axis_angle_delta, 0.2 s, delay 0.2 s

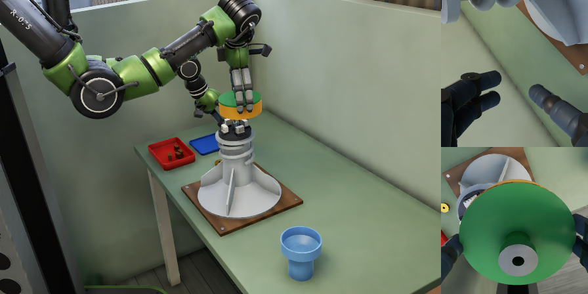R 512 108 342, 1 0 -100, 24 -97 0, 100, tips 0 -57 145, 12 60 147, -12 60 147. L 493 293 184, 78 -19 -60, -48 43 -76, 27, tips 0 23 145, 12 -21 146, -12 -21 147. Base. Camera 580 -921 759, -11 87 -47, 99 8 -8

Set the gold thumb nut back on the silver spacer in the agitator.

right position: -2.3 5.7 -1.8; rotation: 0.00 0.06 1.00 12.8; gripper: 8.5; thumb: 0.0 1.8 0.1; index: 0.0 -1.6 0.2; middle: 0.0 -1.7 0.2
left position: -0.7 4.2 -3.7; rotation: -0.47 -0.07 0.88 47.1; gripper: 2.8; thumb: 0.0 0.0 0.0; index: 0.0 0.0 0.0; middle: 0.0 0.0 0.0
base: 0.0 0.0 0.0
